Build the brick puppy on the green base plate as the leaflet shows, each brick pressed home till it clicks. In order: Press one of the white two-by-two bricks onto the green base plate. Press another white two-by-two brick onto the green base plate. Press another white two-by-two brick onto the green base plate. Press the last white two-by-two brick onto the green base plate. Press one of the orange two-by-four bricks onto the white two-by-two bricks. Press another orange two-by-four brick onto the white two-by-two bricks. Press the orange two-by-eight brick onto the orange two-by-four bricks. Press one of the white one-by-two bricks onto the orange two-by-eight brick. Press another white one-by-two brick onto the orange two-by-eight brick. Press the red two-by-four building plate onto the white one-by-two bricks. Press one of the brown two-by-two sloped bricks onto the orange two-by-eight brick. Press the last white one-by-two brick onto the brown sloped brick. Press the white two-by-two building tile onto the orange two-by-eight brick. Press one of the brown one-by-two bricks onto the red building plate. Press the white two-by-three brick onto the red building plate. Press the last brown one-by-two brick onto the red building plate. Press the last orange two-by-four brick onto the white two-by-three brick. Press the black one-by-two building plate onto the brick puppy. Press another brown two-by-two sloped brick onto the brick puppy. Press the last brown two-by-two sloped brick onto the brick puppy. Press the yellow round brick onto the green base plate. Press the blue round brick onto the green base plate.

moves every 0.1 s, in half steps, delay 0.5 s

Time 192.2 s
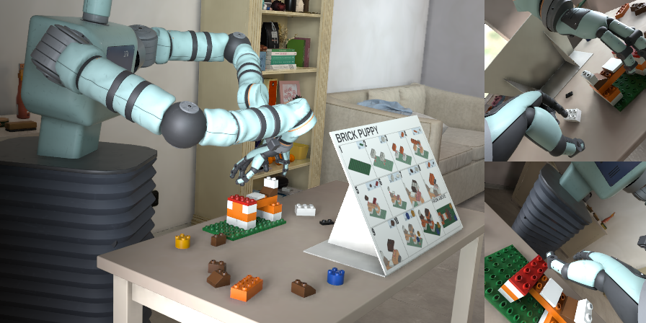C513 R513596605500600500426500567035t563562577i518615587m503605603e473551551 L526593641500600500424500565028t513489604i512433605m505464562e496519724

Rt473462502i497443508m502429467
Rt475468495i499466499m502463462
Rt482478496
Rt492491497i500496499
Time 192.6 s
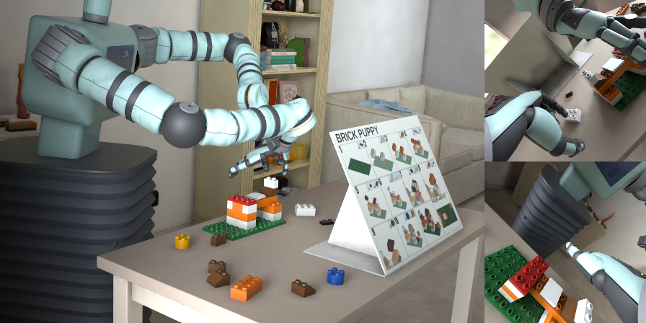C513 R513596605500600500426500567019t551582566i519609593m503619594e473551551 L526593641500600500424500565028t513489604i512433605m505464562e496519724

Rt496497498i500497499m500500495
R498498501t499499499i500497499
R498504501t499499499
R497508500t498499498
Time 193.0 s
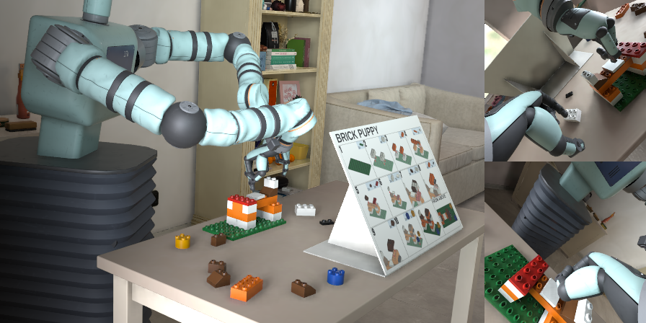C513 R513596605500600500426500567000t525544571i514545606m505538569e473551551 L526593641500600500424500565028t513489604i512433605m505464562e496519724

R497508500i500499500
R497506500
R497506500
R497506500
